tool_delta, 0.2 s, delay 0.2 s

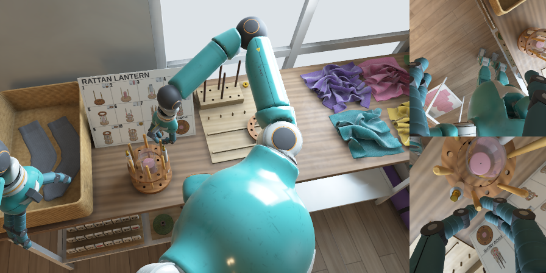R -116 957 568, -17 99 -2, -84 -13 53, 5, tips 0 -9 146, 12 10 148, -12 17 147. L -317 665 219, 0 100 1, 39 -1 92, 126, tips 0 75 145, 12 -74 147, -12 -74 147. Base. Camera 1162, 3 85 52, 100 -4 0

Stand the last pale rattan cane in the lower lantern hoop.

R499500499500500500503t500499500i500502500m500502500 L500500500 B500500500
